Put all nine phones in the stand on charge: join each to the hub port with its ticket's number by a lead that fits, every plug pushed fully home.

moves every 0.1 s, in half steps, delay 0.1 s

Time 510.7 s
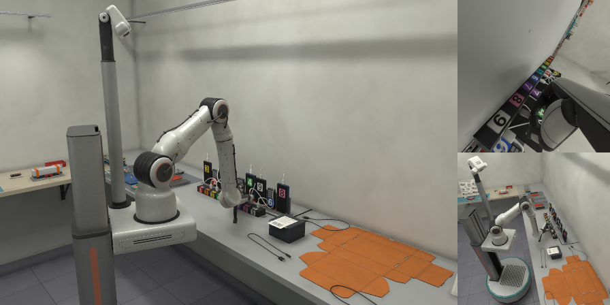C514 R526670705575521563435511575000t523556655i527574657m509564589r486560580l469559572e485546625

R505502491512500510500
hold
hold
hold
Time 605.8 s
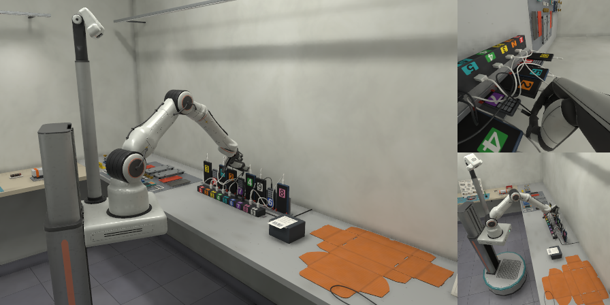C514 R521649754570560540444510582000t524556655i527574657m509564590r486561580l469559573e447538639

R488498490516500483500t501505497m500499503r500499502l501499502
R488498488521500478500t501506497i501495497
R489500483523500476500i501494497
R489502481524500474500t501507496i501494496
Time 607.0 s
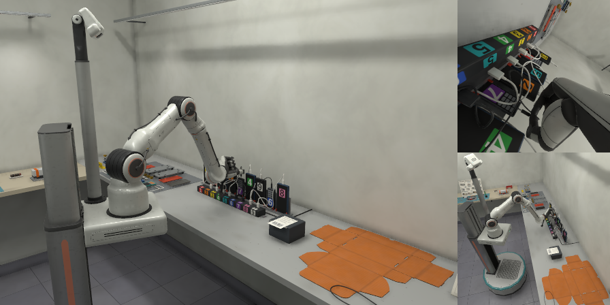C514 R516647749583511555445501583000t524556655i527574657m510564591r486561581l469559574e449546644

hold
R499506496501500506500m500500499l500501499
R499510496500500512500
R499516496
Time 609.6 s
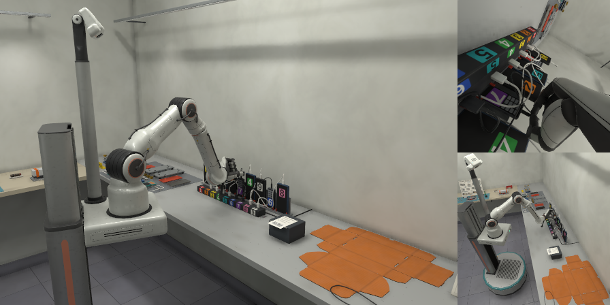C514 R516650749582515555444498583000t524556654i527575656m509561596r486559584l469557577e450547644

Rt500495500i498511501m500500503
Ri498510502m500500503r500500503l500500502
Ri498510503m500500503l500500502
Ri498511504m500500503r500500503
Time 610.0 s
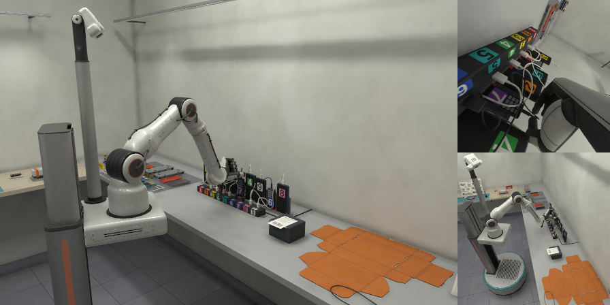C514 R516650748582516555445498583000t524550654i526579653m509561603r486557591l469555584e450546644

R494494503i497511505r500500502
R492492501i497512505l501500500
R490490500i497511505
R487488494i498506503
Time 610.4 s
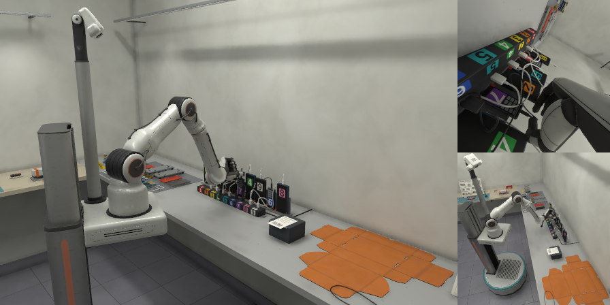C514 R515649748582515555444498583004t524550654i525589658m509561605r486557594l470555585e449546643

R473476480i500499500
R463462469499500504500i501494498
R469460458491500520500i501493498
R480466449485500533500m500501501
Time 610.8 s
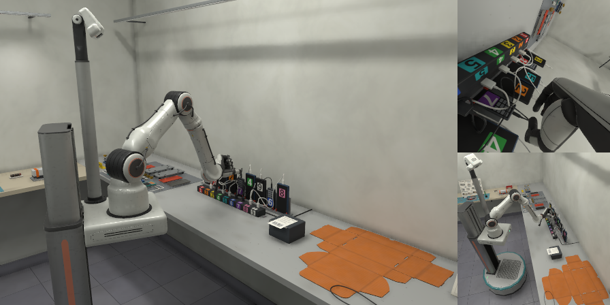C514 R509644744581519555444498583004t524550654i525587658m509561605r486557594l470555585e446540641

R493476442480500538500
R503488441476500540500
R509494440475500534500
R510498438476498528500
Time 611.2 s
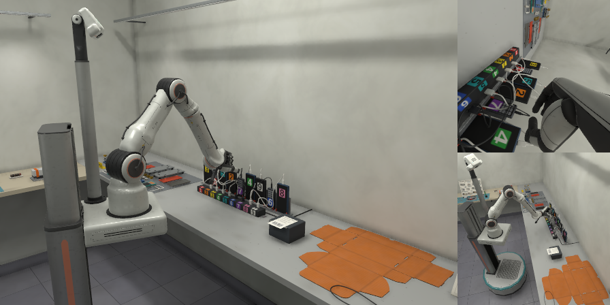C514 R507642732572548550446495584002t524550654i525584657m509562606r486557594l470555585e441526629

R510500436477498524500
R510502436479496520500
R510502436480494515500
R510502436480492511500
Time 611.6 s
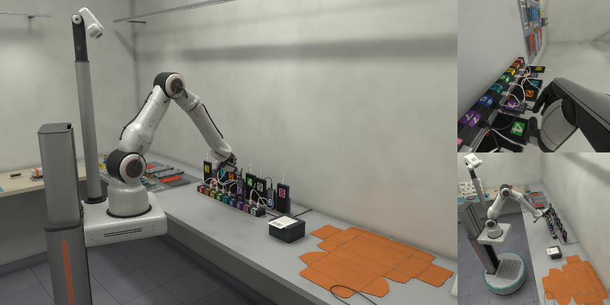C514 R508643719562565543443500582002t524550654i525584657m509562606r486557594l470555585e441520620

R508502436480486511500
R510502434481480511500
R510504434480474511500
R508504436477468510500
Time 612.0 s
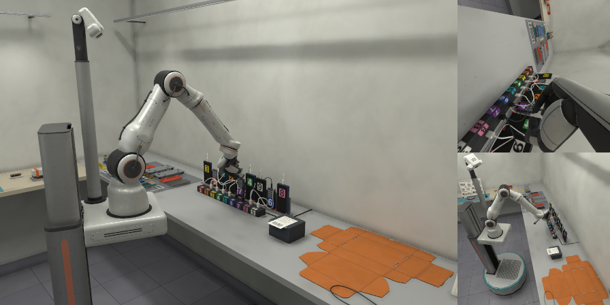C514 R509644706552575541433505574002t524550654i525584657m509562606r486557594l470555585e442518614

R507506440475462510500
R507506444473458508500
R507504452471456507500
R506502459470454505500
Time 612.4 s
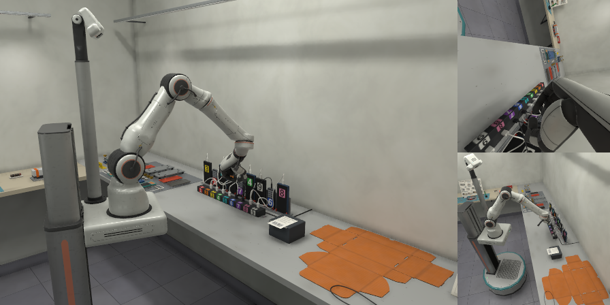C514 R510646694535585541414512549002t524550654i525584657m509562606r486557594l470555585e448521612

R503504465468456503500
R501504469468458501500
R502502473467458499500
R502502475465458497500
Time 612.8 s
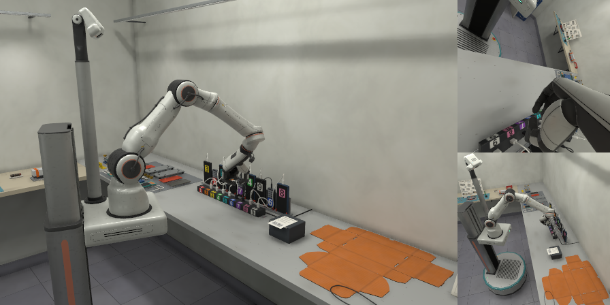C514 R510647687521593531403517515002t524550654i525584657m509562606r486557594l470555585e454527617

R501502478463458496500
R501502480463460496500
R501502480463462496500
R499504482463462494500
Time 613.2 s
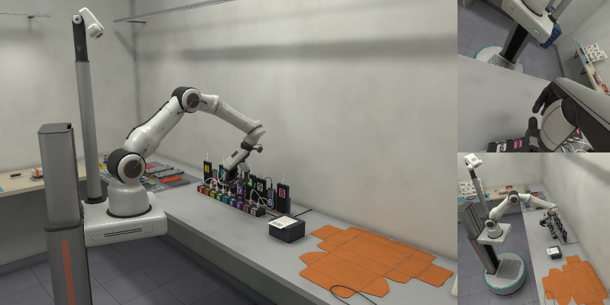C514 R510648682516598512404519479002t524550654i525584657m509562606r486557594l470555585e456534625

R499504484463462494500
R499502484463464494500
R500502486465470495500
R498502488469474495500
